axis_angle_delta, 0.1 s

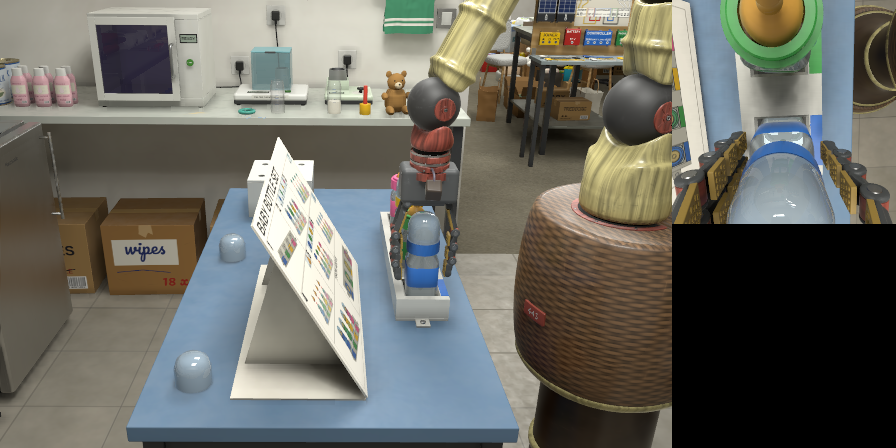R 436 -17 86, 0 0 -100, -94 34 0, 72. Base. Camera 924 867 578, -32 -86 -39, -94 35 1

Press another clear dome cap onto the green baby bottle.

position: 0.1 0.0 -0.1
base: 0.0 0.0 0.0
